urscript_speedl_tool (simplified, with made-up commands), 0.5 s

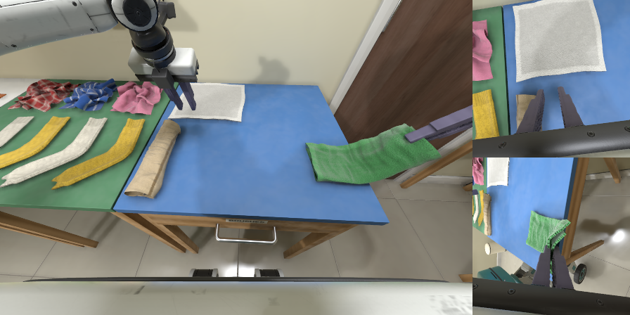R 418 268 268, -65 76 3, 76 65 -5, 5. L -148 278 421, 2 93 38, 100 0 -4, 29. Base. Head 0 52. Camera 1180, 0 78 62, 100 0 0

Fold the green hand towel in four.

right: speedl(in_tool([0.001, -0.004, -0.029, -0.21, -0.01, 0.00]), a=5)
right: rq_move(247)
left: speedl(in_tool([0.000, 0.000, 0.000, 0.00, 0.00, 0.00]), a=5)
left: rq_move(198)
set_base([0.000, 0.000, 0.000])
set_head([0.00, 0.00])
